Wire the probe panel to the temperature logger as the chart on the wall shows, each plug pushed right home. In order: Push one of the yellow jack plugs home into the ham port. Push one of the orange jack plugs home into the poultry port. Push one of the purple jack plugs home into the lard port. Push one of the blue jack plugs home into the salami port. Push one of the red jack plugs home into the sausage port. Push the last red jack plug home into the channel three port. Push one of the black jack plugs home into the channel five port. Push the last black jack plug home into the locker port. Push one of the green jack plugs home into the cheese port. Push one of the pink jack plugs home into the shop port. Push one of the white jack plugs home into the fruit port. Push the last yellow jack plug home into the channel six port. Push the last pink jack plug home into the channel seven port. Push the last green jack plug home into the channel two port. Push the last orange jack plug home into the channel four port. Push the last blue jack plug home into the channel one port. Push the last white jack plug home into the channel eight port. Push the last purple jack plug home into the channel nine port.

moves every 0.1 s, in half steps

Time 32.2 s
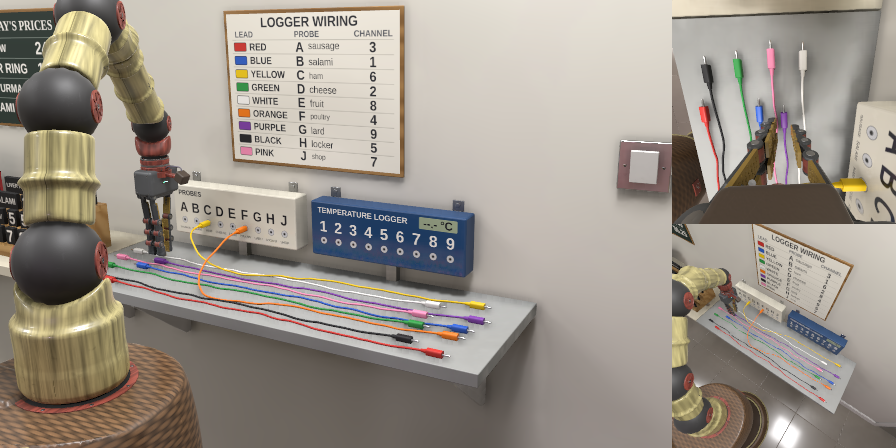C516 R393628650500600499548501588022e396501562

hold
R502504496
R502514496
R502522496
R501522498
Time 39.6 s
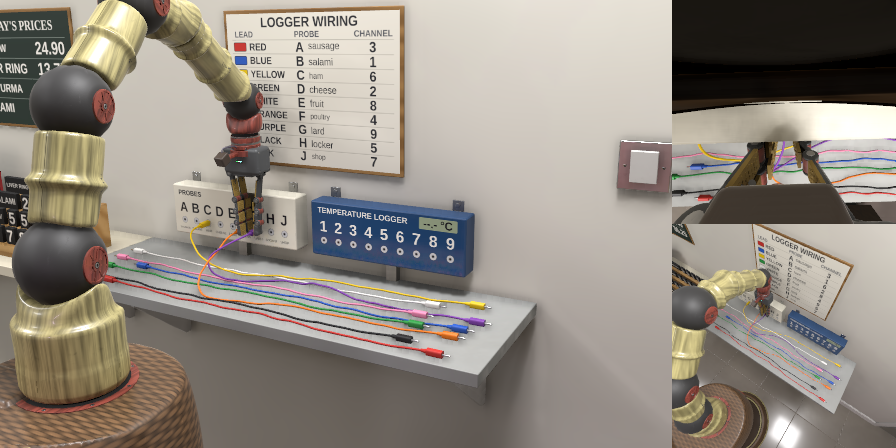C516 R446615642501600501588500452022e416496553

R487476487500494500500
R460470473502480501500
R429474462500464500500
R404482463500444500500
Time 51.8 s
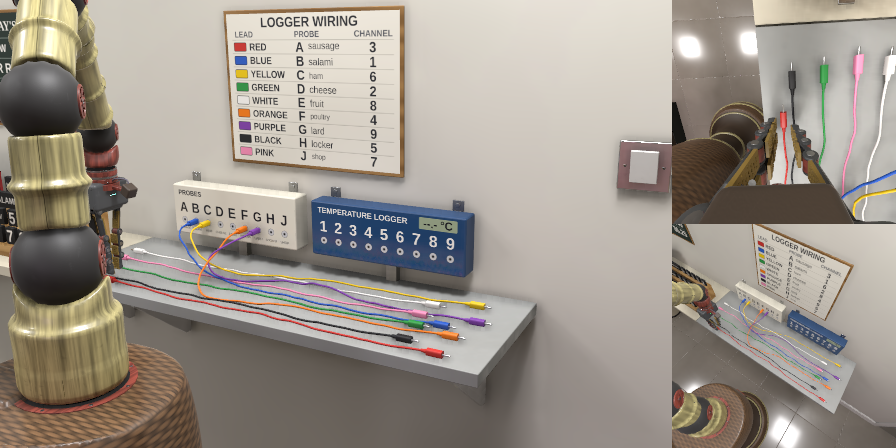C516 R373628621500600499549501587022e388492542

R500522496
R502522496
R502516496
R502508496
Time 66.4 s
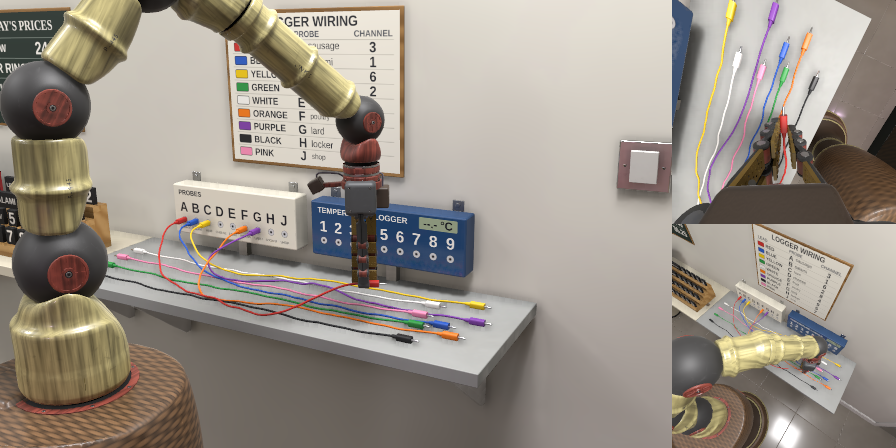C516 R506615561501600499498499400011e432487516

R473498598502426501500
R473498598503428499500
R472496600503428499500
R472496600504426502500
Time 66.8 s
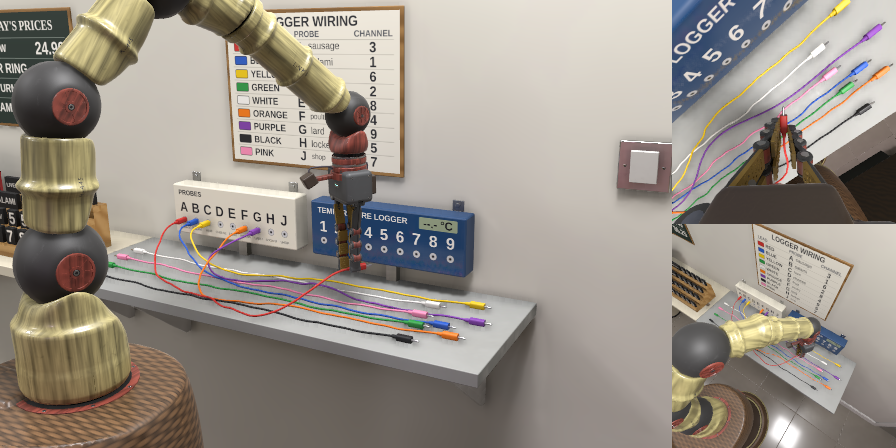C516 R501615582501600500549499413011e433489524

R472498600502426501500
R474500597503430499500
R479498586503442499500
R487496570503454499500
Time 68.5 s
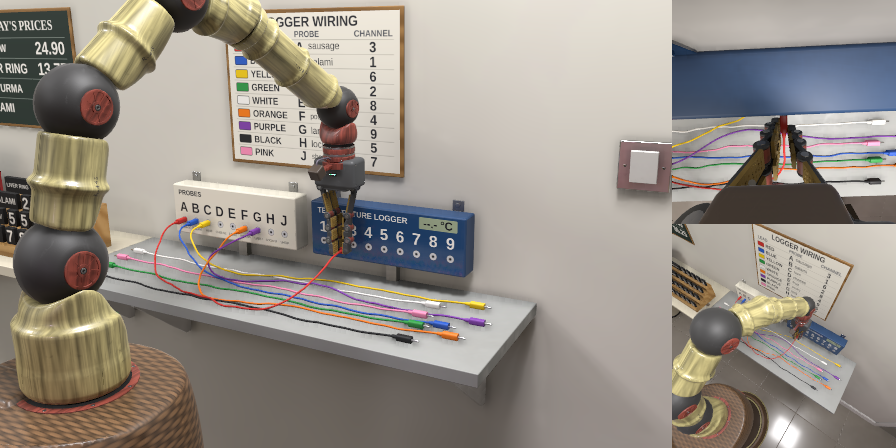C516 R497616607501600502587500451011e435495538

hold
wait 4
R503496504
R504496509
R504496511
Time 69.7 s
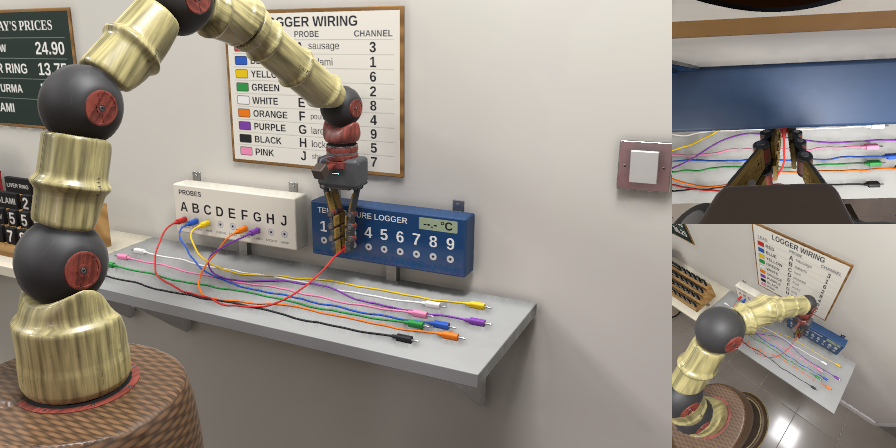C516 R498616609500600501588500452011e437496540

hold
hold
R501494503
hold
R504494509
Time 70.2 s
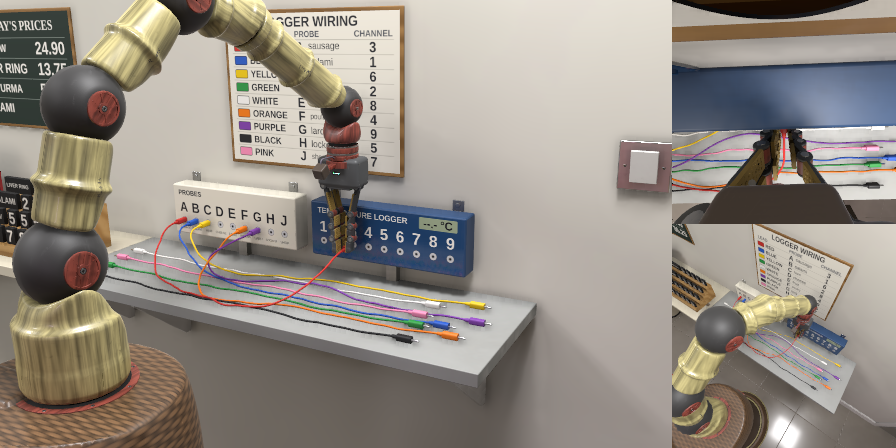C516 R498616609500600501588501452011e437496540

R508492515
R509492518
R510492521
R512490521
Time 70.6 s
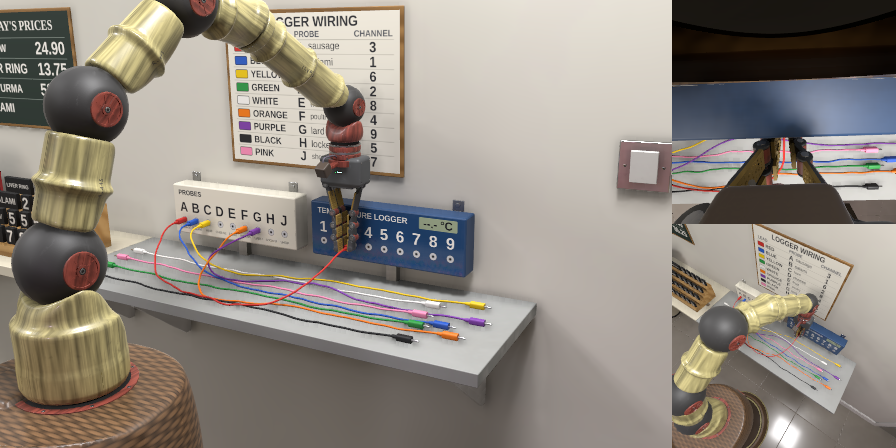C516 R499616611500600500588501452011e438497542

R509490518
hold
hold
R504492509
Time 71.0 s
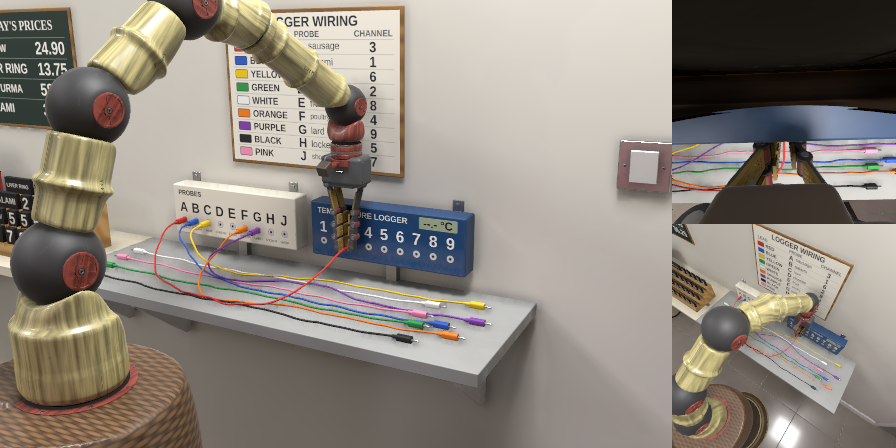C516 R499616611499600499588501452011e439498543

R501494503506500496511
R499494502
R499494502
hold
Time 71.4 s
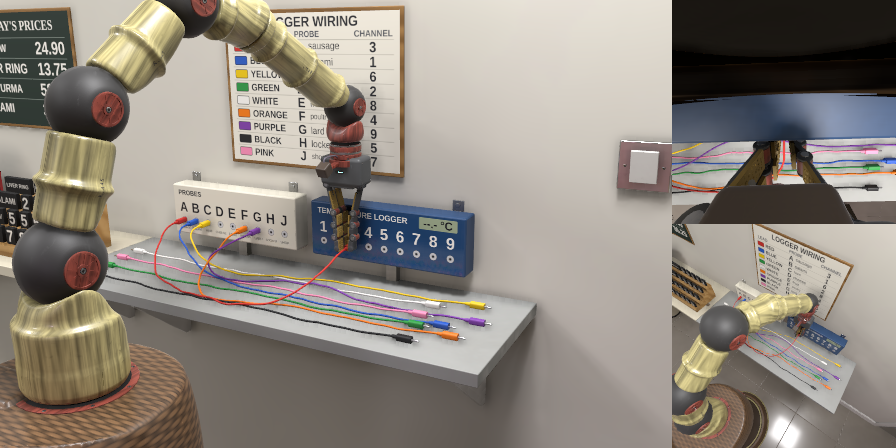C516 R499616611500600501588501452011e438497542

hold
hold
hold
hold
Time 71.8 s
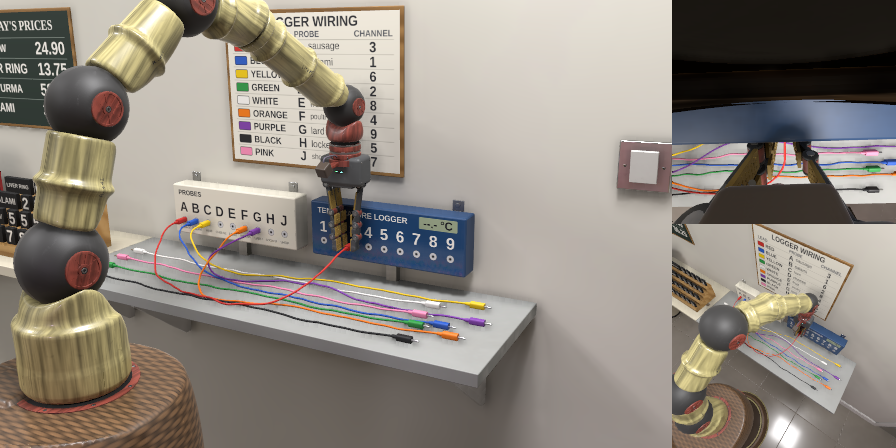C516 R499615612500600502588501452022e438496541

hold
hold
R500488496500502500500
R500478487500506500500
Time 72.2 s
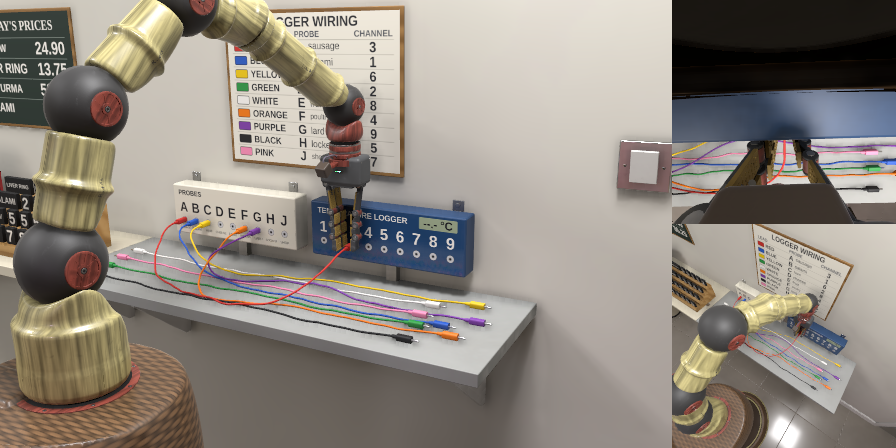C516 R499615612500600502588501452022e438496541

R503472459500520500500
R510474427500536500500
R521482396500556500500
R530490378499572502500
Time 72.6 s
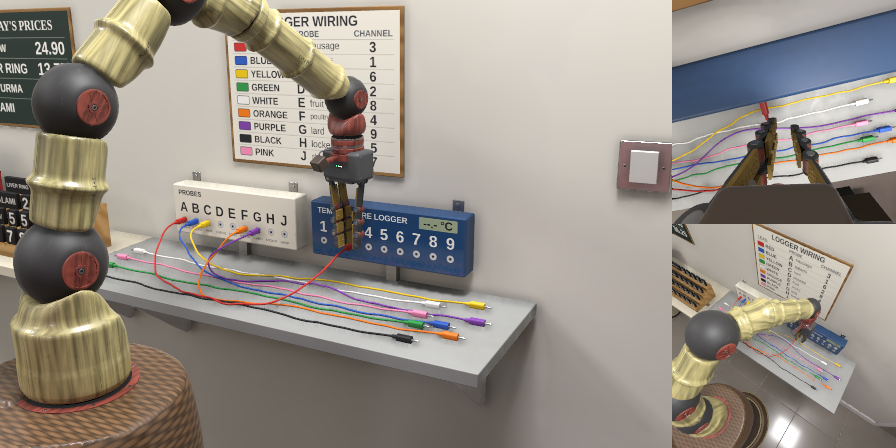C516 R501611601501600502577501436022e435491532

R536496370499580502500
R540498370497584501500
R540498370497584501500
R541500373497584501500
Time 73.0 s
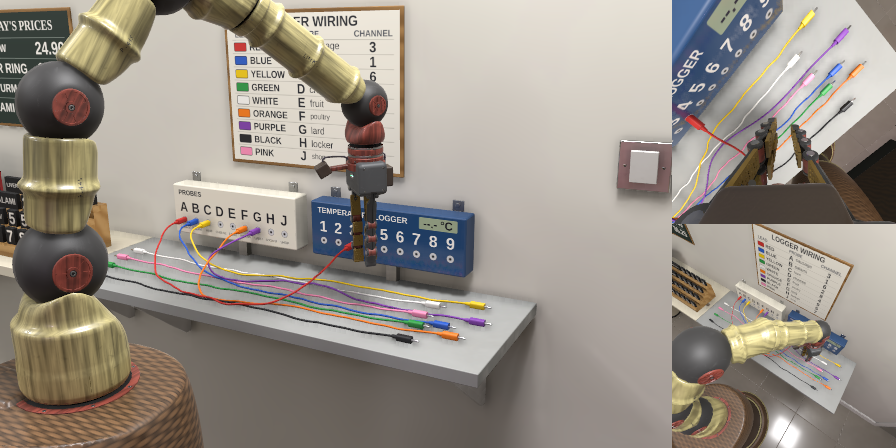C516 R509610575501600502529502404022e434488520

R542510376497582501500
R540526384496580503500
R537554404497568501500
R529576429497552501500
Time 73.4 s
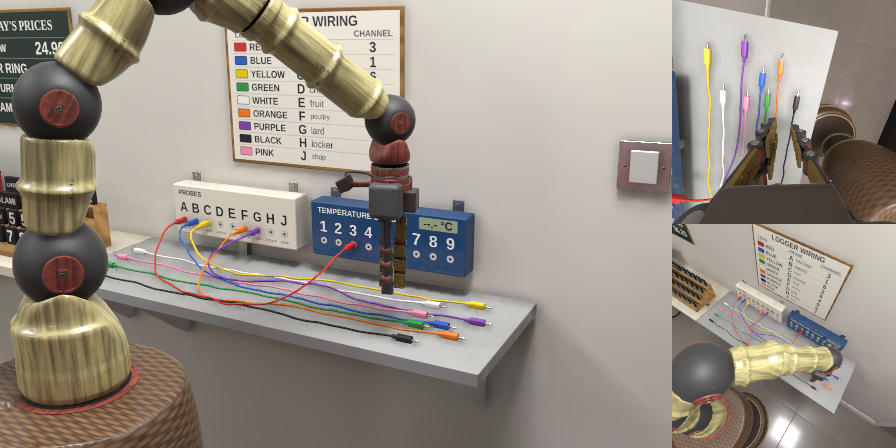C516 R519616547500600502466501406022e439489513

R516572459496532500500
R507550481496514498500
R500522496499504497500
hold
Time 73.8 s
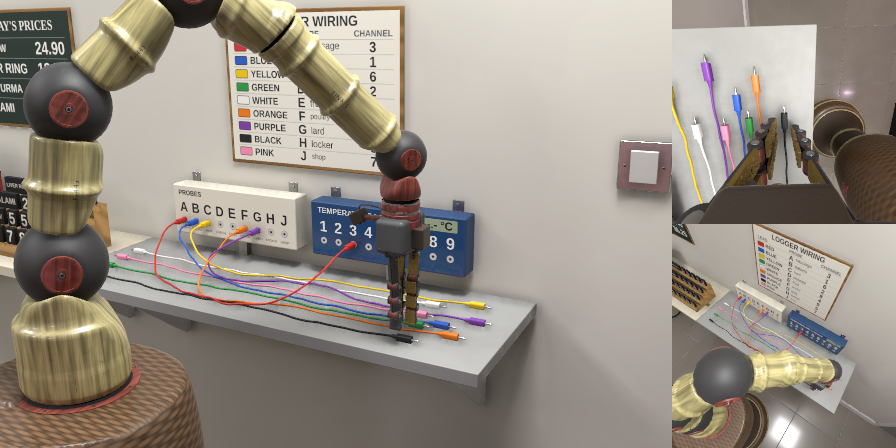C516 R522628542499600500452500412022e445493513

hold
hold
hold
hold
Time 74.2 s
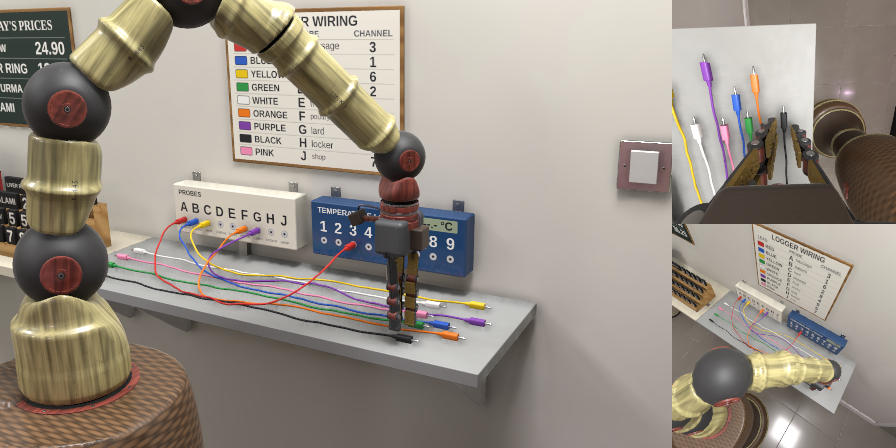C516 R522628542500600500452500412022e445493513

hold
R498496499
hold
hold
R497496501
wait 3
R494504499
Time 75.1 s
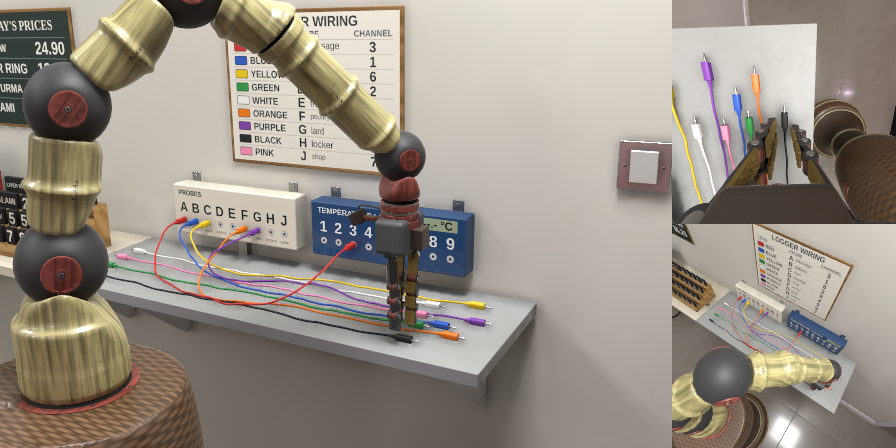C516 R522628542500600500452500412022e445493514

R491514500
R491520500
R496522500
R498516499
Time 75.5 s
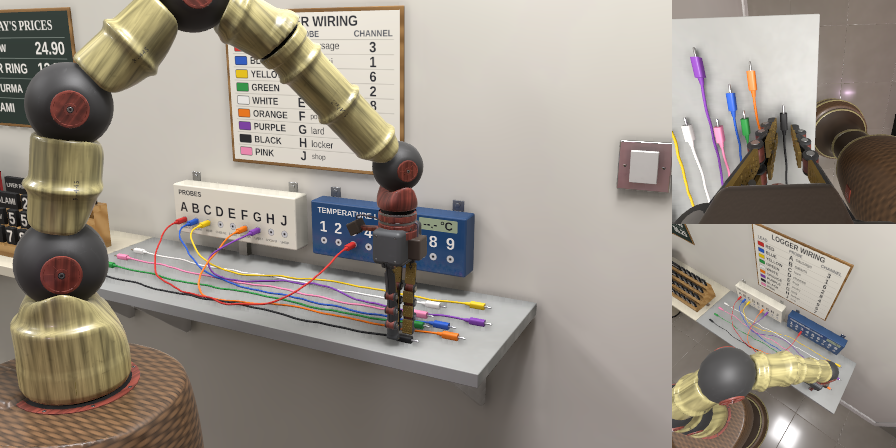C516 R521633542500600500452500412022e447494514

R498508499
R496502498
R496498498
hold
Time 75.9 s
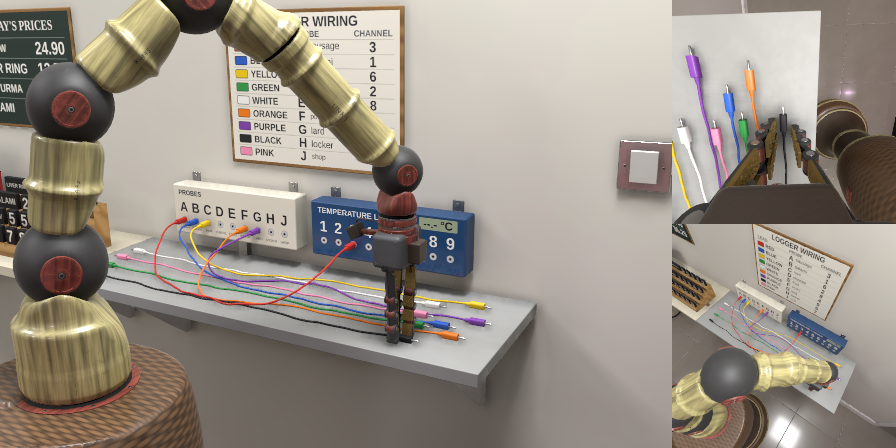C516 R521634542500600500452500412022e448495515

R498496499500500500478
hold
hold
hold
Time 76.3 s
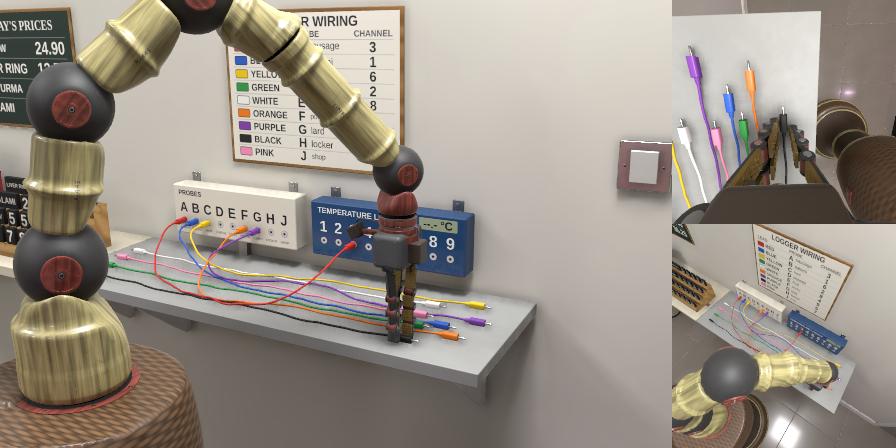C516 R521634542500600500452500412016e448495515

hold
hold
hold
hold
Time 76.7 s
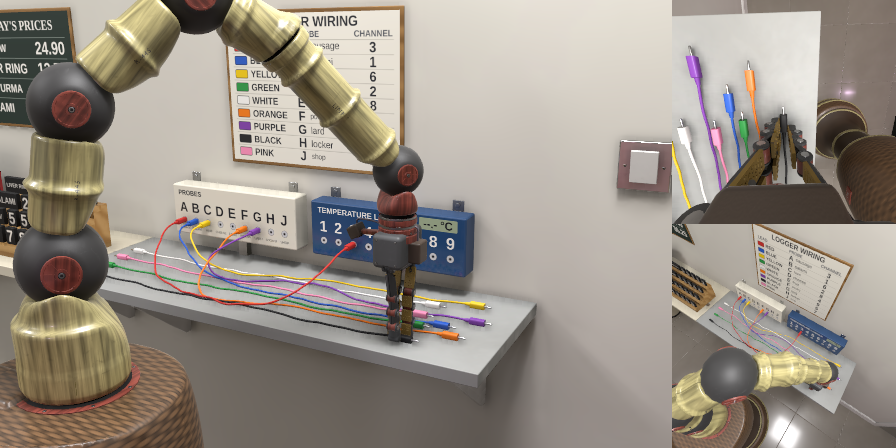C516 R521634542500600500452500412011e448495515

hold
hold
R497480501
R497458505501494498500
R493428523501480498500
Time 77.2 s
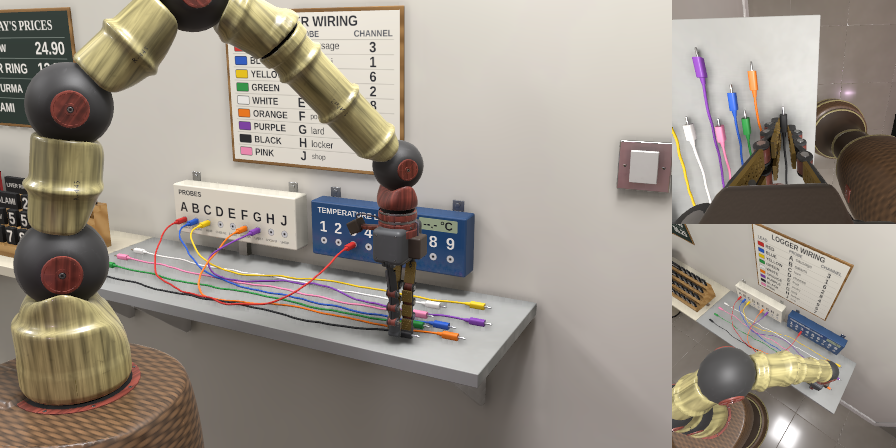C516 R521630543500600500454500411011e446493514

R489414544500464500500
R486424569498444499500
R484450586500428500500
R483476597500420500500
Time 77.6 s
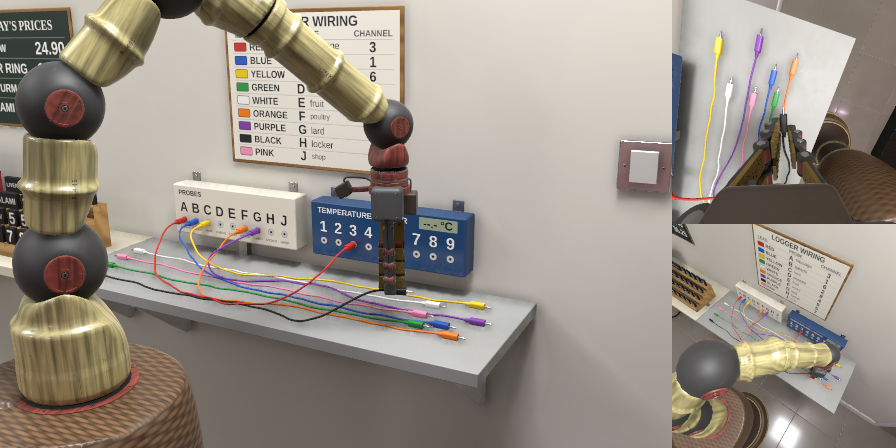C516 R519617553501600500482500402011e439490517

R482492598502418501500
R481496600503416499500
R480496597503416499500
R478496597503418499500
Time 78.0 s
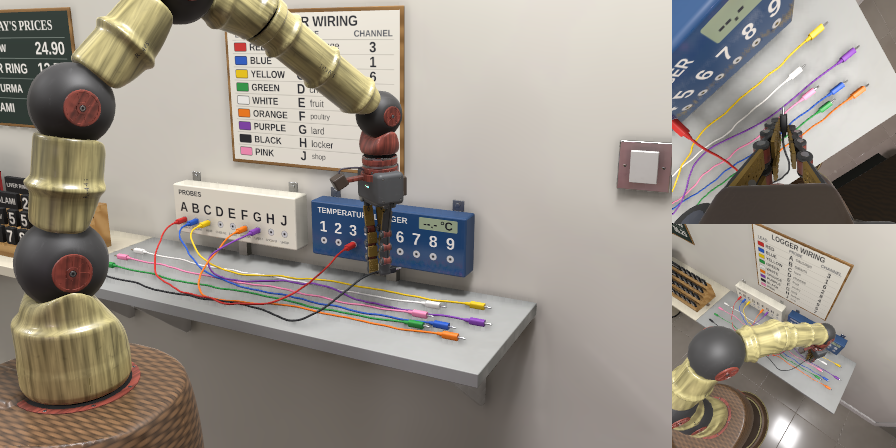C516 R515615577501600500548500412011e440492525

R479498595503420499500
R486498585503432499500
R492496570502448501500
R497496546502468501500
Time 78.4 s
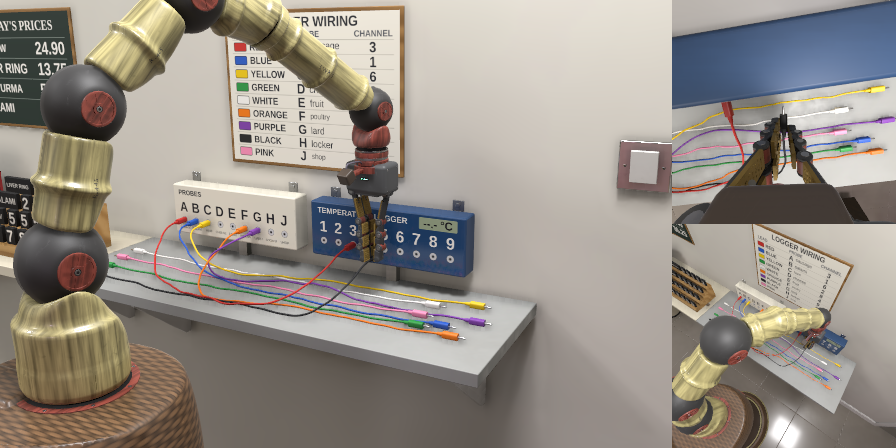C516 R512615595500600501584500446011e442495534

R501498525503486499500
R501498507503496499500
hold
hold
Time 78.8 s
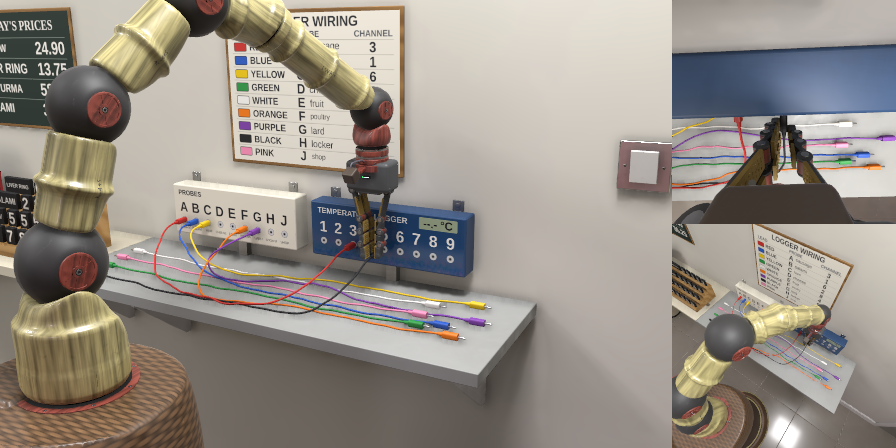C516 R513615598500600502588501452011e443496535

R498496499
hold
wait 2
R499496502
R502496505
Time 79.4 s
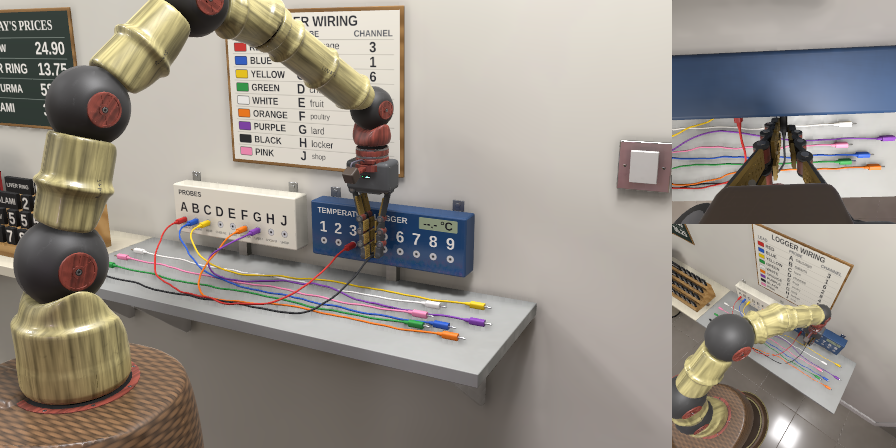C516 R513615598500600502588501452011e443496536

R504496509
R503498508
R503498508
R503494508
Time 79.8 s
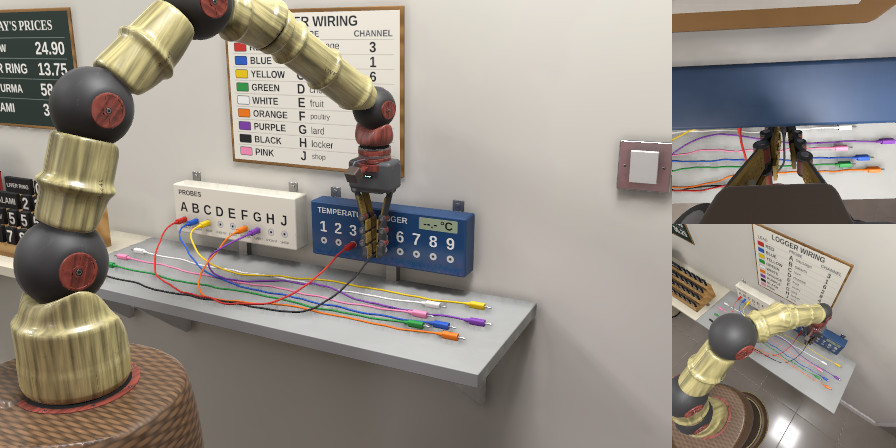C516 R514615600500600502587501452011e444497537

hold
hold
hold
R504494509
R508494515
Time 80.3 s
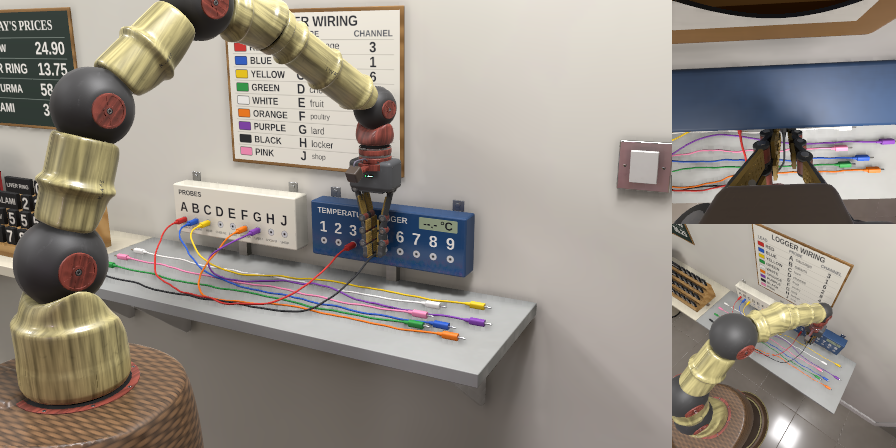C516 R514615600500600501587501451011e445498538

R509492518
R510492521
R512492521
R507492517
